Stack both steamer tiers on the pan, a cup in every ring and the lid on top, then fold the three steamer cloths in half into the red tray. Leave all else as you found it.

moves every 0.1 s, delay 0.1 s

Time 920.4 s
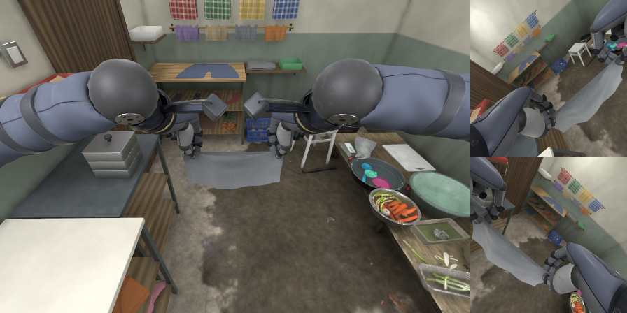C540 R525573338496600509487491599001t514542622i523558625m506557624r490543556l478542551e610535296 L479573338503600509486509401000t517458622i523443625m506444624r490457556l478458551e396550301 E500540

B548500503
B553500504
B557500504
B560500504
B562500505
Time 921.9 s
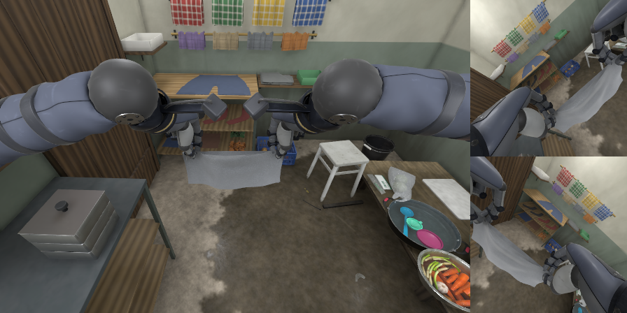C540 R525573338496600509487491599001t514542622i523558625m506557624r490543556l478542551e610535297 L479573338503600508486509401000t517458622i523443625m506444624r490457556l478458551e396550302 E500540

B563500504
B560500504
B556501504
B552501504
B548500502
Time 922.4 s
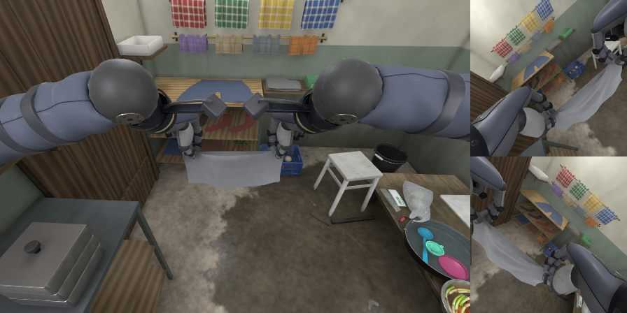C540 R525573338496600508487491599001t514542622i523558625m506557624r490543556l478542551e610535296 L479573338503600508486509401000t517458622i523443625m506444624r490457556l478458551e396550301 E500540

B544500501
B539500502
B534500503
B528500502
B522500502
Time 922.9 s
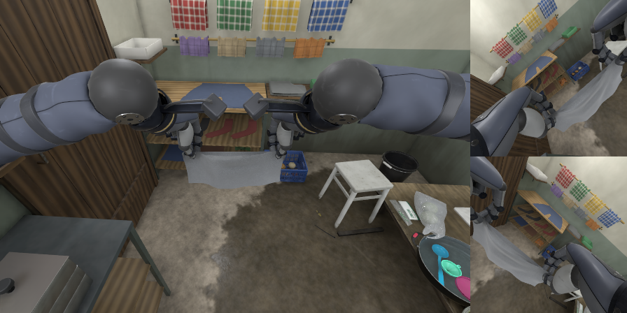C540 R525573338496600508487491599001t514542622i523558625m506557624r490543556l478542551e610535294 L479573338503600508486509401000t517458622i523443625m506444624r490457556l478458551e396550300 E500540

B516500501
B510500500
B505500500
B505500502
B512500506
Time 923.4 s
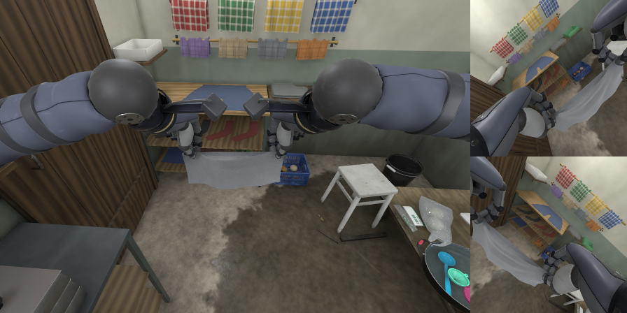C540 R525573338496600508487491599001t514542622i523558625m506557624r490543556l478542551e610535294 L479573338503600508486509401000t517458622i523443625m506444624r490457556l478458551e396550299 E500540

B521500511
B531501516
B539501521
B547501524
B553502527
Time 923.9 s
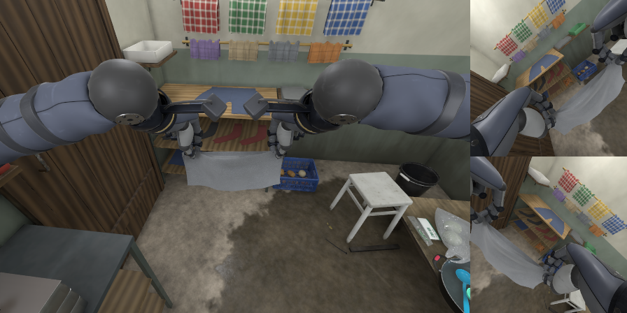C540 R525573338496600509487491599001t514542622i523558625m506557624r490543556l478542551e609535298 L479573338503600509486509401000t517458622i523443625m506444624r490457556l478458551e395550301 E500540

R499500500 L499500500 B558502530
B562502531
B565502532
B566502534
B566502534
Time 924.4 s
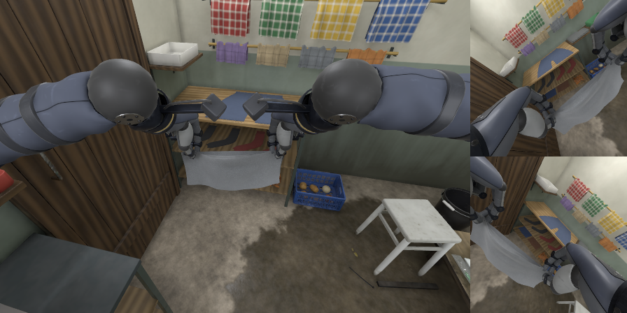C540 R525573338496600509487491599001t515542622i523558625m506557624r490543556l478542551e610535293 L479573338503600509486509401000t517458622i523443625m506444624r490457556l478458551e396550299 E500540

B564502533
B560502531
B556502528
B551502525
B544501522
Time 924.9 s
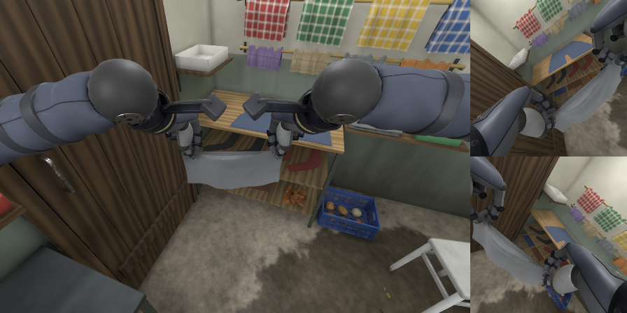C540 R525573338496600508487491599001t515542622i523558625m506557624r490543556l478542551e609535297 L479573338503600508486509401000t517458622i523443625m506444624r490457556l478458551e395550300 E500540

B535501517
L501498497 B527501513
B518501509
R501498496 B509500504
B502500504
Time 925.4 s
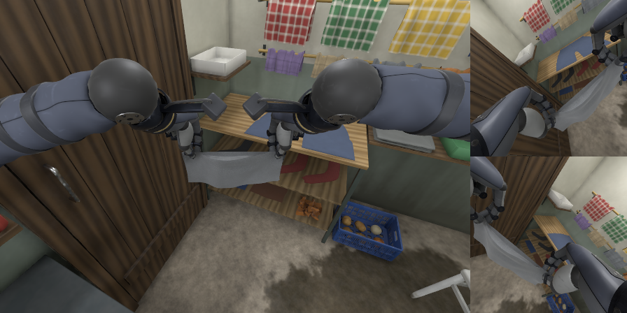C540 R525573338496600508487491599001t515542622i523558625m506557624r490543556l478542551e610535293 L479573338503600508486509401000t517458622i523443625m506444624r490457556l478458551e397550298 E500540

L501499497 B499500510
B499500520
R498500500 B500500529
L497501501 B500500537
L497501501 B500500544
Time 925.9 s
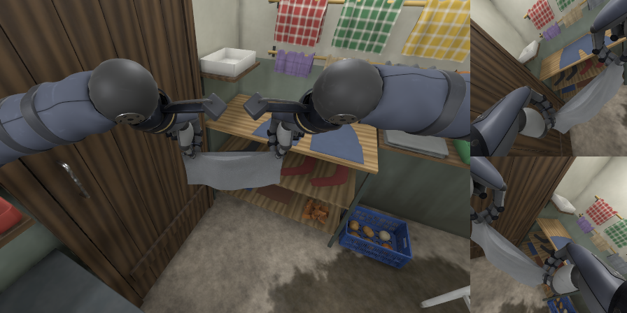C540 R525573338496600509487491599001t515542622i523558625m506557624r490543556l478542551e610535294 L479573338503600509486509401000t517458622i523443625m506444624r490457556l478458551e396550299 E500540

R499500500 B500500551
B500500557
L499499499 B500500563
B500500568
B500500572
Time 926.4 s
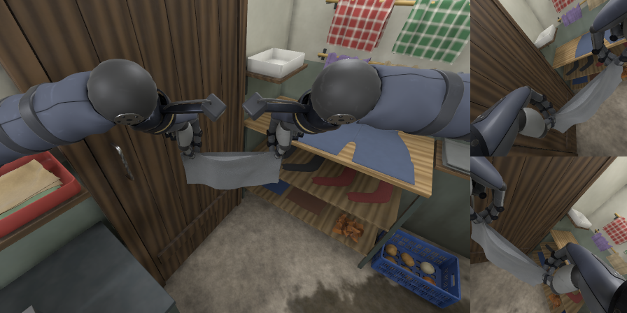C540 R525573338496600509487491599001t515542623i523558625m506557624r490543556l478542551e608535297 L478573338503600509486509401000t517458622i523443625m506444624r490457556l478458551e394550296 E500540

R499499500 B500500575
R499499499 B500501578
B499501580
B499501581
B500501581
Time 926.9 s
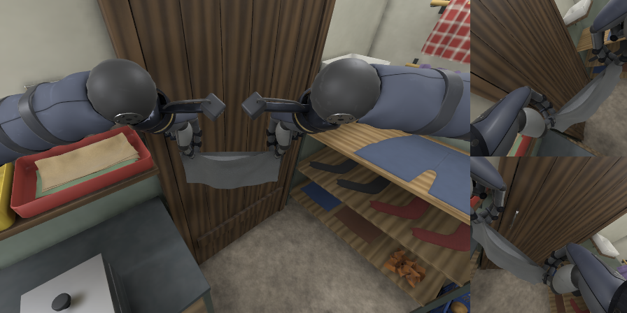C540 R525573338496600508487491599001t515542623i523558625m506557624r490543556l478542551e607535297 L478573338503600508486509401000t516458622i523443625m506444624r490457556l478458551e394550295 E500540

B500501580
B500501578
L500500499 B500501575
B500501571
B499501566
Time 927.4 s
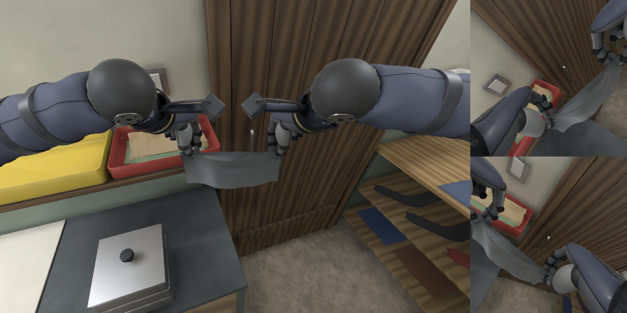C540 R525573338496600508487491599001t516541623i523558625m506557624r490543556l478542551e610535294 L478573338503600508486509401000t516458622i523443625m506444624r490457556l478458551e396550298 E500540

B499501560
B500501554
B500501548
L501500501 B499501540
R502500500 B499501532
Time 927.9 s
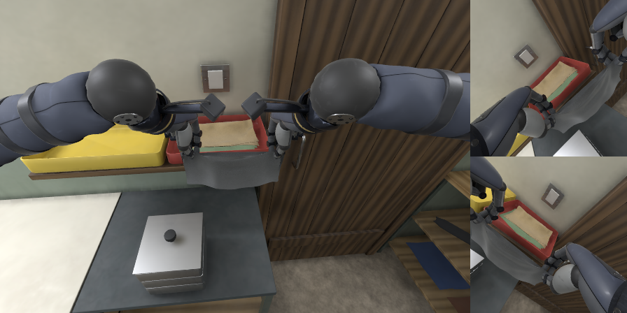C540 R525573338496600509487491599001t516541623i523558625m506557624r490543556l478542551e609535295 L478573338503600509486509401000t516458622i523443625m506444624r490457556l478458551e395550297 E500540

B500501524
L502499499 B500501516
R502500500 B499501507
hold
hold
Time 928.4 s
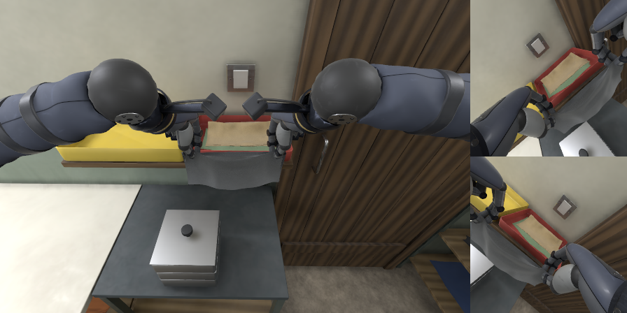C540 R525573338496600509487491599001t516541623i523558625m506557624r490543556l478542551e610535293 L479573338503600508486509401000t516458622i523443625m506444624r490457556l478458551e397550299 E500540

hold
hold
hold
B500500500
hold
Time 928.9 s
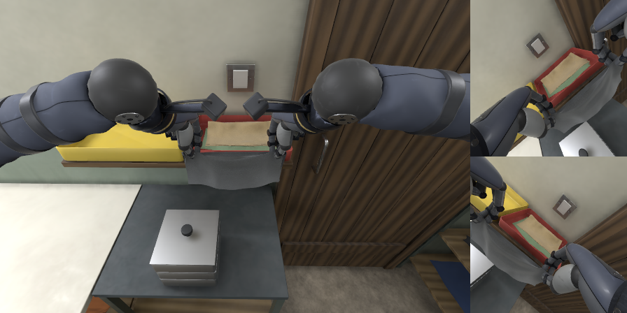C540 R525573338496600509487491599001t516541623i523558625m506557624r490543556l478542551e610535293 L479573338503600509486509401000t516458622i523443625m506444624r490457556l478458551e397550299 E500540

hold
hold
R500498502 L500498503
R501495505 L501495506
R501493508501500500500 L502493508501500500500
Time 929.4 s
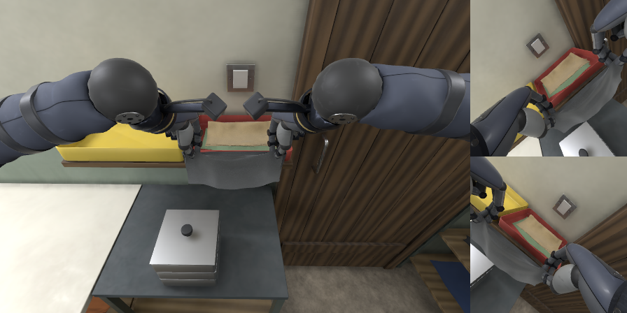C540 R526572339496600509487491599001t516541623i523558625m506557624r490543556l478542551e610535294 L479572339503600509486509401000t516458622i523443625m506444624r490457556l478458551e397549299 E500540

R502492510 L502492510
R503491512501500500500 L502491512501500500500
R502490514501500500500 L502490514
R502490517501500500500 L502490516501500500500
R503489518502501500500 L502490519502501500500
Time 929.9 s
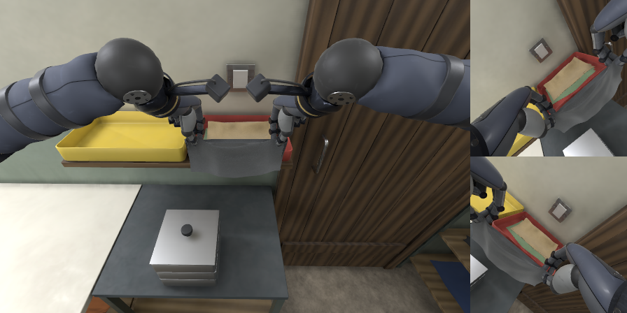C540 R527567345496599510487489599001t516541623i523558625m506557624r490543556l478542551e609534294 L480567346503599510486510402000t516458622i523443625m506444624r490457556l478458551e400548301 E500540

R503490519 L502490520
R503491521502500500500 L503490520502500500500
R503492521 L503491521
R503492521e495497503 L502493522
R503493522501500500500e495497503 L503493522502500500500
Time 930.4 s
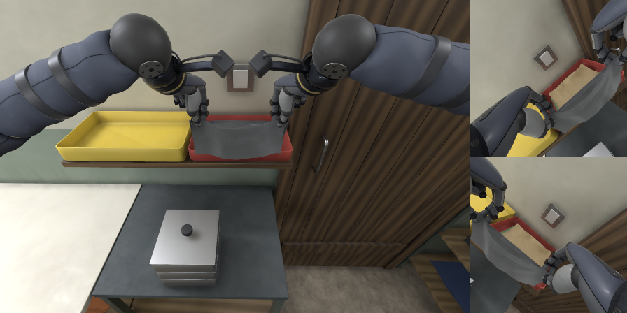C540 R528562357496599512487487598001t516541623i523558625m506557624r490543556l478542551e606533296 L482562357503599512485512402000t516458622i523443625m506444624r490457556l478458551e405546304 E500540

R503493522502500500500e495499503 L502494521
R503495521502500500500e494500504 L502495521
R503495522 L502495522502500500500
R502496522501500500500 L502496523
R501498523502500500500 L501497523
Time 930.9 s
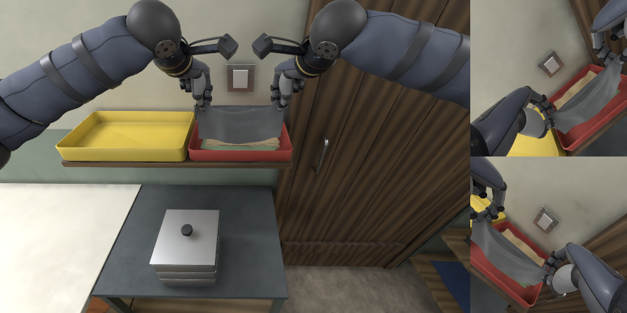C540 R530559369497599514487485598001t516541623i523558625m506557624r490543556l478542551e603533299 L483559370503599515485515402000t516458622i523443625m506444624r490457556l478458551e410545307 E500540

R501499523 L500499522501500499500e507498503
R501499523 L500500522
R500500521 L500500522501500500500
R500501521 L500500521
R500501520502500500500 L500500520501500500500
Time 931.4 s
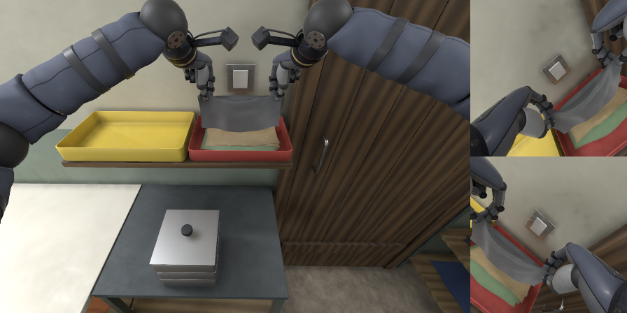C540 R530559382497599515487484598001t516541623i523558625m506557624r490543556l478542551e597535303 L483559382503599515485516402000t516458622i523443625m506444624r490457556l478458551e416544309 E500540

R501500518 L500501518
R500500516 L500501516
R500501514 L500501514501499500500
R500502512e493499503 L500501513
R501501511 L500502511501500500500
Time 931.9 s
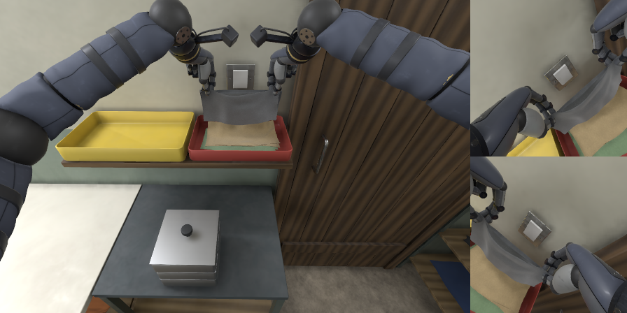C540 R530559391497599517487483598001t516541623i523558625m506557624r490543556l478542551e592535305 L483559392503599516486517402000t516458622i523443625m506444624r490457556l478458551e421545311 E500540

R501501509 L500502509
R500501507 L500501507
R500501506 L500500506
R500500505 L500500504
L500500502
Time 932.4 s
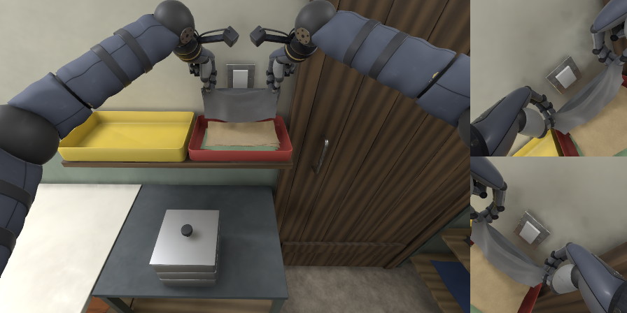C540 R530560396497599517487483598001t516542623i523558625m506557624r490543556l478542551e589536307 L484560396503599517485517403000t516458622i523443625m506444624r490457556l478458551e424545312 E500540

hold
hold
hold
hold
hold
